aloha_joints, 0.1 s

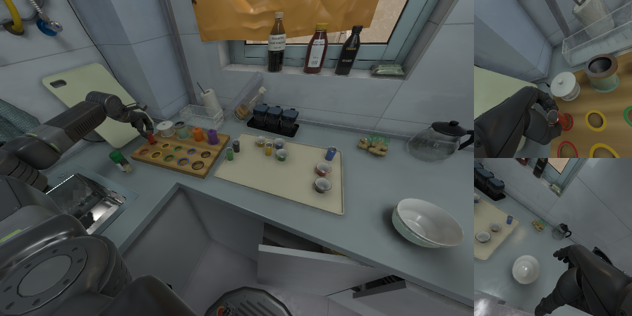R joints 114 63 -67 121 83 -98 56, 443 -255 1055, 0 0 -100, 100 0 0, 96, tips 15 -12 123, 21 106 124, 4 106 125, -13 107 122, -28 104 102. L joints 82 94 -72 73 79 -57 17, 422 727 879, -1 1 -100, -82 -57 0, 24, tips 15 -28 124, 23 -67 125, 6 -66 125, -10 -43 56, -22 -42 51. Torso joints 187. Base. Head 32 37. Camera 144 47 1273, 58 42 -70, 52 -85 -8
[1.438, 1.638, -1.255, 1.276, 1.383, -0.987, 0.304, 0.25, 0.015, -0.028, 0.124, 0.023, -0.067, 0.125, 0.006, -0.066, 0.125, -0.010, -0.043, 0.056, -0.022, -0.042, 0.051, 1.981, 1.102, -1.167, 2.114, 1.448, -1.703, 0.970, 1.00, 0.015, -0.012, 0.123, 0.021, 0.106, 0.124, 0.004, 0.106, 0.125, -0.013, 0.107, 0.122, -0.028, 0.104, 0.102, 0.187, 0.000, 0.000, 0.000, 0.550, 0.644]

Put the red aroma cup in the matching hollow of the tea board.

[1.431, 1.646, -1.266, 1.275, 1.409, -0.958, 0.301, 0.09, 0.015, -0.034, 0.123, 0.023, -0.065, 0.125, 0.006, -0.062, 0.124, -0.010, -0.042, 0.057, -0.022, -0.042, 0.051, 1.981, 1.102, -1.167, 2.114, 1.448, -1.703, 0.970, 1.00, 0.015, -0.012, 0.123, 0.021, 0.106, 0.124, 0.004, 0.106, 0.125, -0.013, 0.107, 0.122, -0.028, 0.104, 0.102, 0.187, 0.000, 0.000, 0.000, 0.549, 0.644]
